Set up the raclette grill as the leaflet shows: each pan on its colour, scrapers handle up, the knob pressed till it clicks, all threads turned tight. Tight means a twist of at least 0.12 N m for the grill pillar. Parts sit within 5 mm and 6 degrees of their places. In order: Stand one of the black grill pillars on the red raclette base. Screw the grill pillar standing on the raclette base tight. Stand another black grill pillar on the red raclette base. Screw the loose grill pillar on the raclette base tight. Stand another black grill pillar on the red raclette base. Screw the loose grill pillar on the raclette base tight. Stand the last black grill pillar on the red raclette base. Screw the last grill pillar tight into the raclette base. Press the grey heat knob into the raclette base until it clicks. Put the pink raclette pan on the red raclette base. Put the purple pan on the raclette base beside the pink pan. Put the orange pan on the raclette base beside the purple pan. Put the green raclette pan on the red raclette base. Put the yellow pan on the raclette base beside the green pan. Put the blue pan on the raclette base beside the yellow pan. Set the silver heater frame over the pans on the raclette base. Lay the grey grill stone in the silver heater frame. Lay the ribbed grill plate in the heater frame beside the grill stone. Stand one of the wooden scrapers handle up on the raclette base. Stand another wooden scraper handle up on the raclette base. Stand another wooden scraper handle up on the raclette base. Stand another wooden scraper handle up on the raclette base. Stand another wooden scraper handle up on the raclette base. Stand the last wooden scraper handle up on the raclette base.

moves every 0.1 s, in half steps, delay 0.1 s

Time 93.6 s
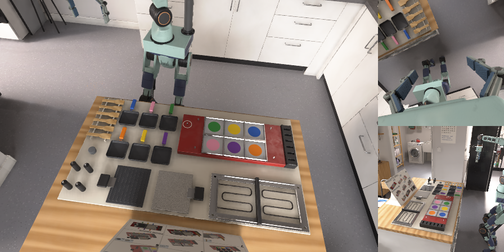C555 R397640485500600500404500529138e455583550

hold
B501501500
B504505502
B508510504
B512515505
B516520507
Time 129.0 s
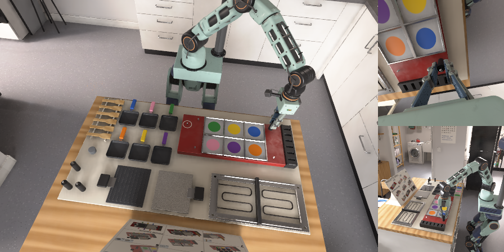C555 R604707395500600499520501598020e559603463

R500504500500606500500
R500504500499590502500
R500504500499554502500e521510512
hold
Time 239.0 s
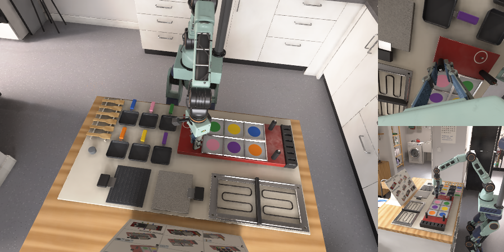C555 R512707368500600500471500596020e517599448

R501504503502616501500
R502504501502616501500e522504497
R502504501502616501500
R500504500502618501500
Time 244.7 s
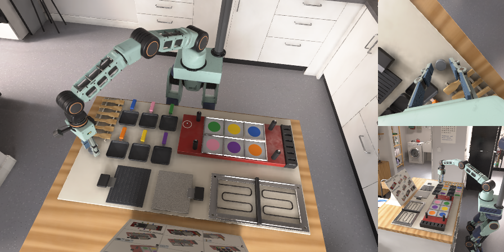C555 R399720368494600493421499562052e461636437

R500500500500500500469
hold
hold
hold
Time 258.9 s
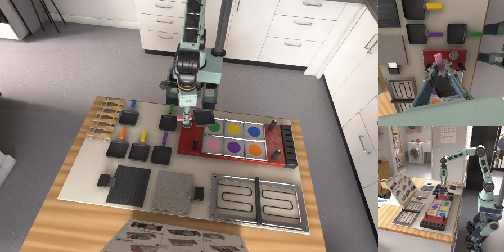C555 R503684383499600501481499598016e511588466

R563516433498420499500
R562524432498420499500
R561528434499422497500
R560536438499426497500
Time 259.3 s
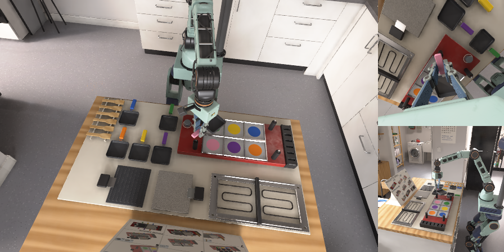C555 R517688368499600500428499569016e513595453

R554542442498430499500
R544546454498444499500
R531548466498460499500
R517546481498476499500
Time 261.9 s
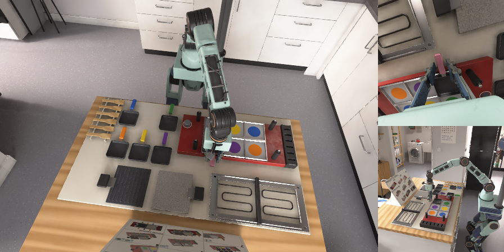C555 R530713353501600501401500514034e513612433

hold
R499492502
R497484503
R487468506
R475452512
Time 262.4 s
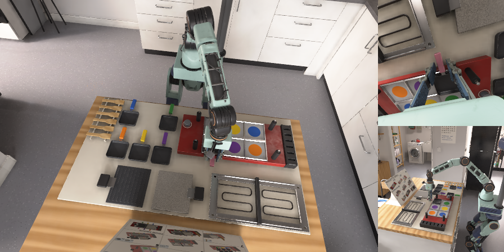C555 R530710353501600501401500514034e513611434

R458438524
R443432531500500500506
R428436536
R417448543
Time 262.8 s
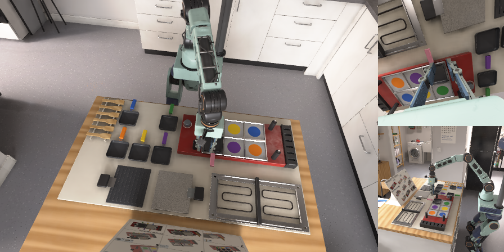C555 R519697359501600500401501514039e509604441

R410468547
R407490548
R410516547499500502500
R412538546
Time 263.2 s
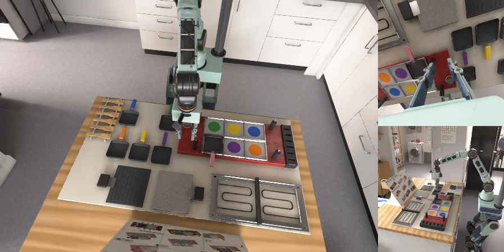C555 R499692369501600500401501514040e503596452

R419556544
R427566538
R445562530
R461552522
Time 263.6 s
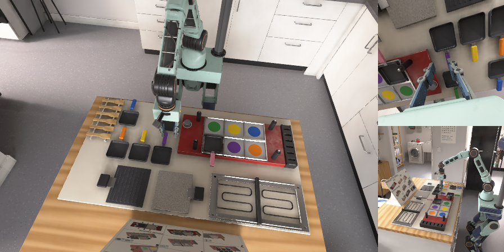C555 R482704378500600500401500514040e497595456

R476534513
R490520505
R497508501
hold
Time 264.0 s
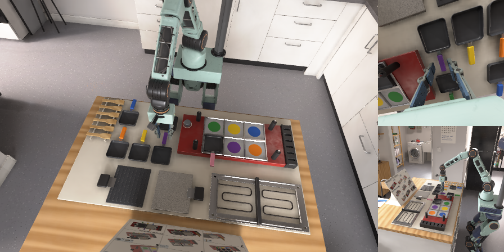C555 R478711381500600500401500514040e494596455

hold
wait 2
R500506500500498500500
R500514500
R499524502
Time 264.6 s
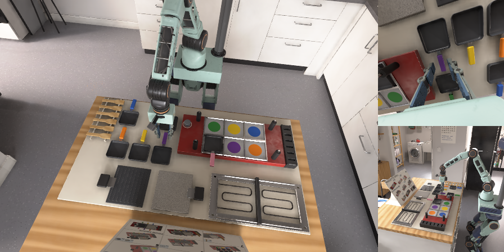C555 R478711381500600500401500514040e494596455

R497530501499498502500
R500530500
R500528500
R500520500
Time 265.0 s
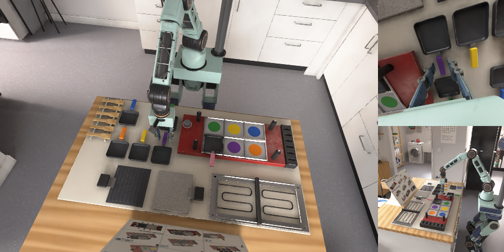C555 R478717381499600500401499512040e493598452

R500512500
hold
hold
R500500500500500500469
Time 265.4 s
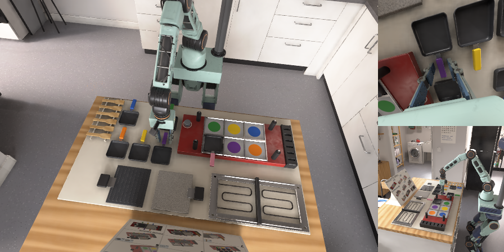C555 R478720381499600500401499512040e493599451

hold
hold
hold
hold
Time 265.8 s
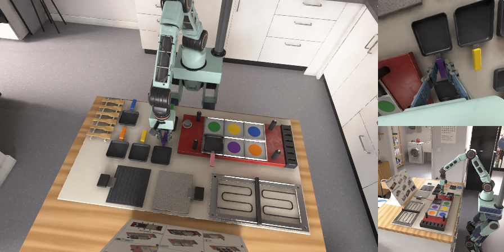C555 R478720381499600500401499512017e493599451

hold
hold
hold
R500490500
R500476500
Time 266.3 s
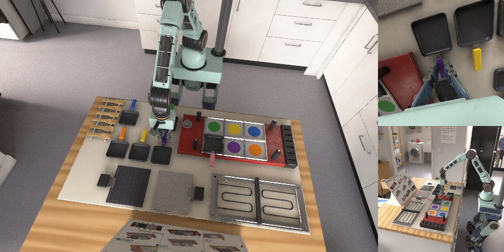C555 R478720381499600500401499512016e493599451

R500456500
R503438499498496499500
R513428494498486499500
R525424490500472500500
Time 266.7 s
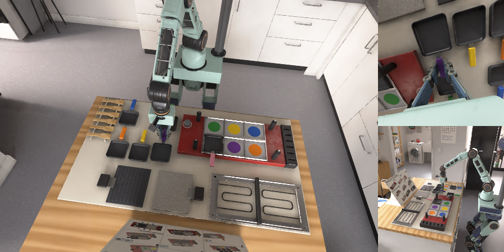C555 R478711381499600499401500511018e494596455

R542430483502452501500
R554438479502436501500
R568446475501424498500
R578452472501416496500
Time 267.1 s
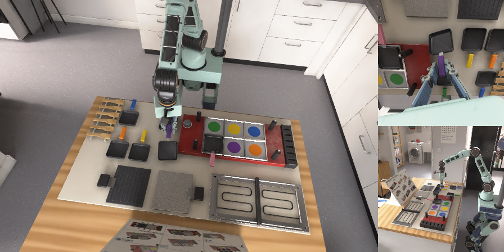C555 R485696377498600499402498479022e498593459

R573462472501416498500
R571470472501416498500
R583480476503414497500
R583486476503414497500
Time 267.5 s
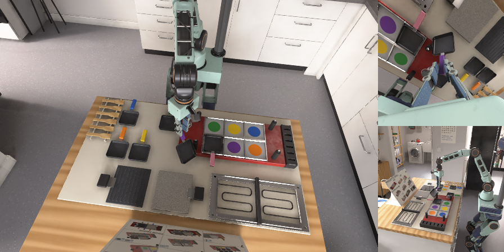C555 R500686371498600499433498426020e499594457

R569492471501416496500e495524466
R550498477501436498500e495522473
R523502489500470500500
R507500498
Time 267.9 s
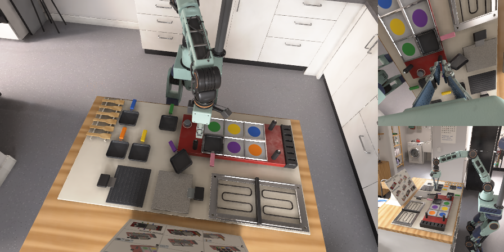C555 R516684366499600500486500401007e500598450

hold
R496502501501502498500
R491506501503508497500
R480512504508520494500
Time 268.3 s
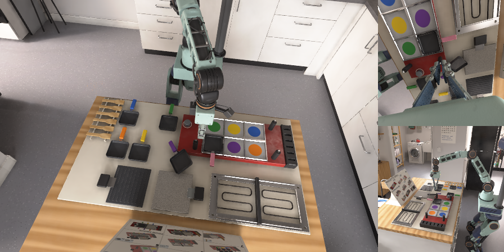C555 R516684365500600500489500401007e499599450

R466522505512534489500
R456530506517544482500
R446538509517554476500
R440542509516558472533
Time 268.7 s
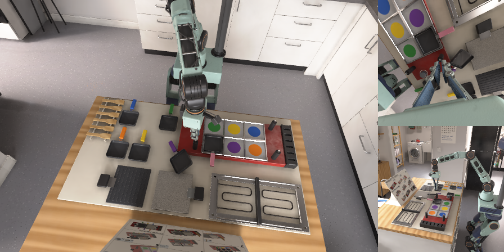C555 R510689367509599508467511406007e495602447

R437540510514560471500
R438540508510560470500
R440542507505556468500
R445538506502550471500
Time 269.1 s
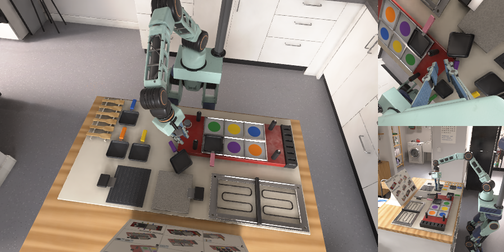C555 R496698369535593508434531432027e482607446

R456532506499540478500
R469526504499528485500
R484516503499516491500
R492510499
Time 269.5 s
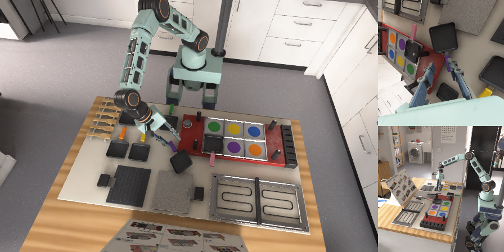C555 R487705370551586495423544454040e471610451

R498504499500502500500
R500502500
hold
hold
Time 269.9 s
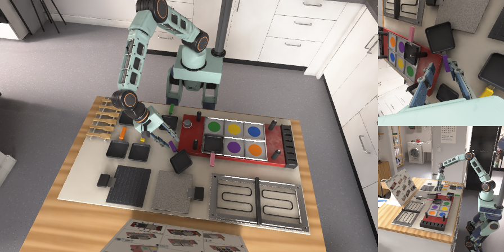C555 R485707370553585493422545457040e470610451

hold
R502508501
R502516501
R503526499502498501500
R501530498
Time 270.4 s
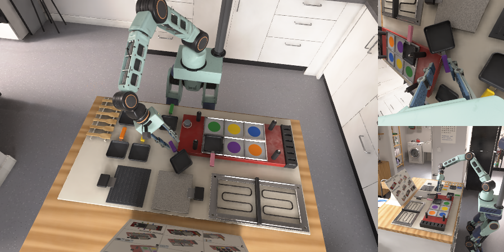C555 R486709370552585494422545457040e470611451

R501530498
R502528501
R500520500
R500512500
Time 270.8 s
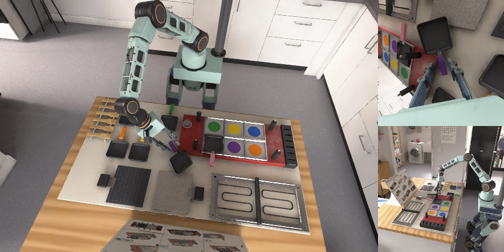C555 R486716370552585495422545457040e469614448

R500506500
hold
hold
R498500499500500500468
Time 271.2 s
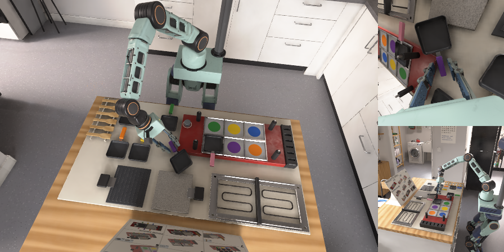C555 R486717370552585494422545457040e468615448

hold
hold
hold
hold
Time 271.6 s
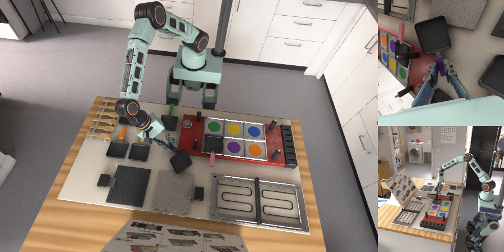C555 R486717370552585494422545457017e468615448

hold
hold
hold
R502490501
R502480501
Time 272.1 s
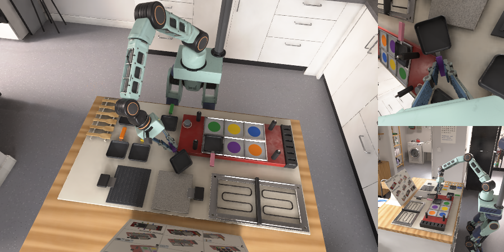C555 R486717370552585494422545457017e468615448

R502464501499498502500
R504448499499494502500
R518436496499482504500
R533434490498466506500
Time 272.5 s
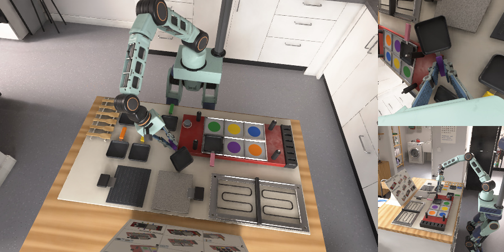C555 R486709370551586495422544455017e470611450

R548434485497450508500
R558440484497438509500
R565446482494432511500
R568452481492428512500
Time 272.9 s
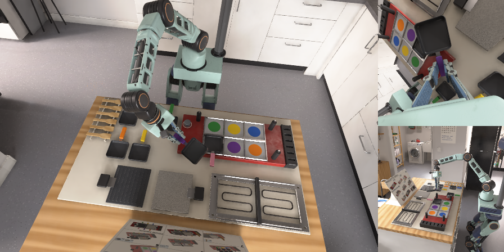C555 R496695367545589511441539430017e478612444

R566462481490428511500
R569472479489428509500
R567482479488428504500
R567488479486428504500
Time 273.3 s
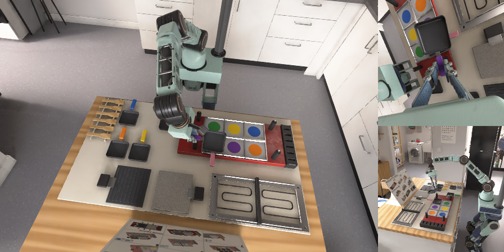C555 R511686363527593525484530406017e490617433

R567496479485428501500
R569504479485428501500
R567514477485428499500
R569522477487428495500
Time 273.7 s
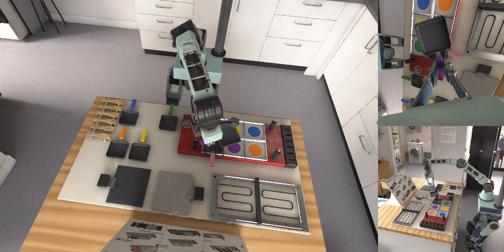C555 R525685358511596526537520409017e503622426

R567530479486428493500
R567538479486428493500
R567546479488428492500
R562552479491432490500
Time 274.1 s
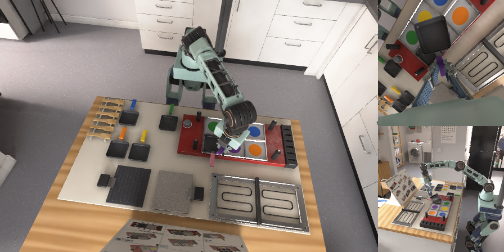C555 R540691353501598519580510442017e512626423

R553548482493444489500
R541540487495456490500
R524528491496474494500
R512514496497488497500
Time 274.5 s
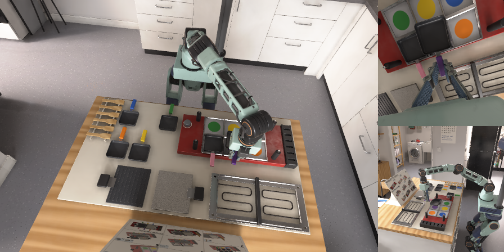C555 R552702349500599515598502481017e518632420

R504504499
R500502500
hold
hold
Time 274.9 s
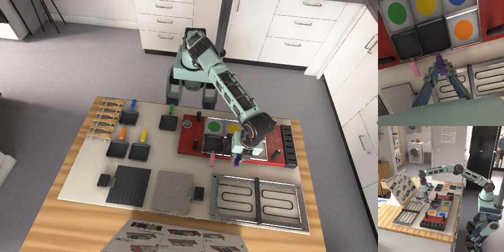C555 R554704349501599513599501487017e518632420

hold
R500506500
R500512500
R497520501
R497524501
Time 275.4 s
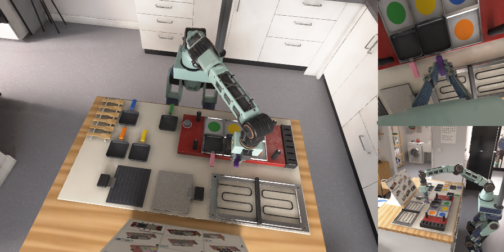C555 R554705349501599513599501487017e517633419

R500522500
R500516500
R500510500
R500508500500500500517
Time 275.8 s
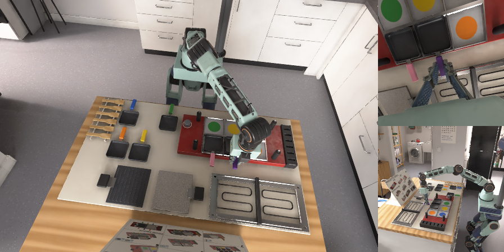C555 R554710349501599513599501487017e517634419

R500504500
hold
hold
hold
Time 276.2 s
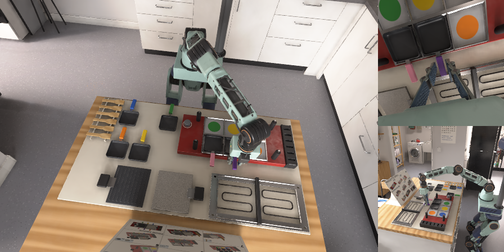C555 R553711349501599513599501487034e517634419

hold
R500492500
R497482501
R490468503500508500500
R477456507500516500500
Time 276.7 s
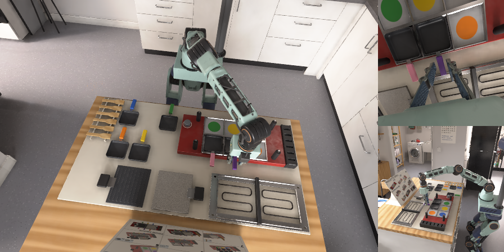C555 R553709349501599513599501487034e517633419

R455448514498532499500e456456523
R433444521498548499506e436440537
R412448529497564501500
R400454531499574502500
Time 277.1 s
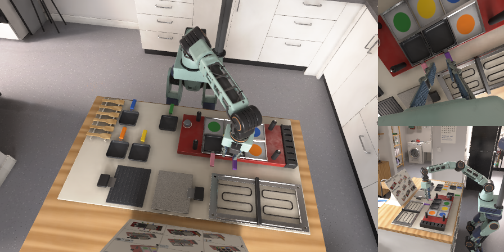C555 R544699352504599511593500463034e508624425

R393460533499578502500
R393468533499576502500
R393474535499578502500
R393480533499578504500
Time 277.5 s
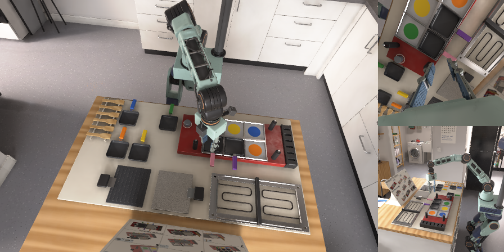C555 R521690359508600506558500418040e495608439

R389488533501578504500
R393494533501578503500
R391502534501580504500
R391506534502578505500
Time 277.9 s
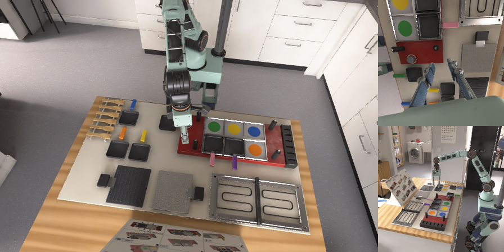C555 R500687366508600500509500400040e490599452

R391514534503578503500
R391522534503578503500
R391528534502578505500
R391534534502578505500
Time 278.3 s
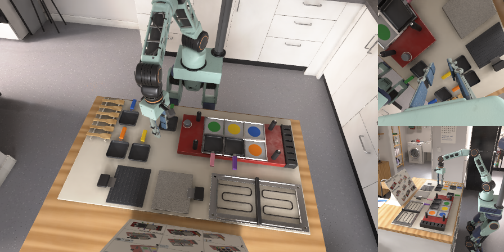C555 R473690374504600497444500417040e487596459

R393540533503576503500
R396546532503576503500
R398550530503574503500
R405552530503570503500
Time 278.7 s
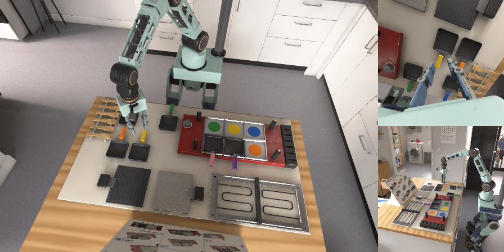C555 R452697381501600498410500457040e483598458

R421548526504558501500
R440540520502542501500
R462528512501526503500
R481516506499514502500
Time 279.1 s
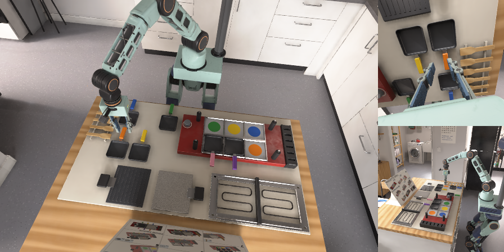C555 R432709387500600500400500507040e476604454

R495506502
hold
hold
hold
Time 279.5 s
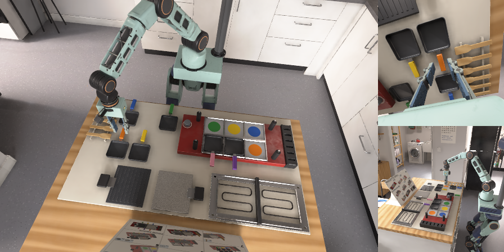C555 R429711388499600500401499514040e475605454

hold
R501508498
R499516497
R498524499
R498528499500498500500
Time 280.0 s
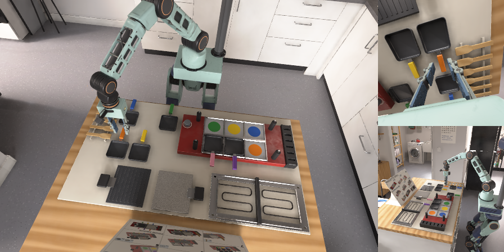C555 R429713388499600500401499513040e475606453

R500530500
R500528500
R500520500e490508499
R500512500
